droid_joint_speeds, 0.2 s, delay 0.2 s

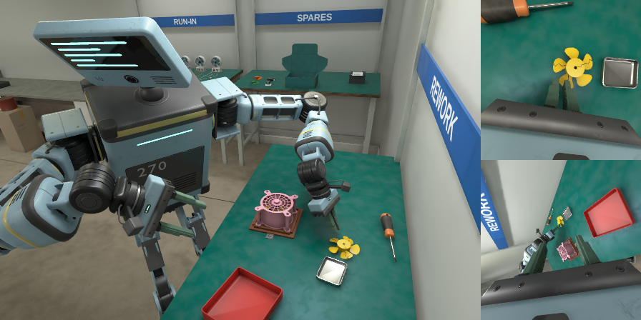R joints 99 45 -60 112 -80 59 64, 492 -63 323, 21 79 -58, 10 -61 -79, 56. L joints 97 74 -99 119 -133 64 78, 470 404 46, 42 16 -89, 34 -94 0, 9. Torso joints 450. Base. Camera 1007 -221 751, -77 42 -49, 51 86 -6

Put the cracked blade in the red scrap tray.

[-0.01, 0.01, 0.00, 0.03, -0.01, -0.01, 0.02, 0.49, -0.14, -0.31, -0.01, -0.44, -0.05, -0.19, 0.00, 0.45, 0.003, 0.000, 0.000, 0.00]
